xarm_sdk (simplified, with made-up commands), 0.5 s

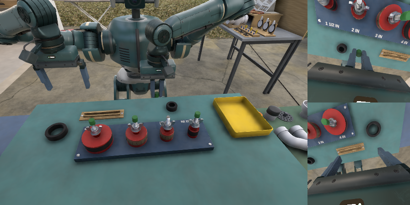R 388 -235 187, 0 0 -100, -1 -100 0, 110. L 387 57 131, 1 0 -100, -1 -100 0, 16. Base. Camera 837 -4 473, -76 8 -65, 10 99 1
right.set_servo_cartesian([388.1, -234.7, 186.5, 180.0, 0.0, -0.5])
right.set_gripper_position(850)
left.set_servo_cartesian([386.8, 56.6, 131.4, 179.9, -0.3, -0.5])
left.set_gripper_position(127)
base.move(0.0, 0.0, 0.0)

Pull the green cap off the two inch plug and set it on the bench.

right.set_servo_cartesian([388.2, -234.4, 186.8, 179.9, -0.1, -0.5])
left.set_servo_cartesian([373.2, 53.2, 29.6, 179.8, 0.1, -0.4])
left.set_gripper_position(0)
base.move(-0.2, -0.1, 0.0)
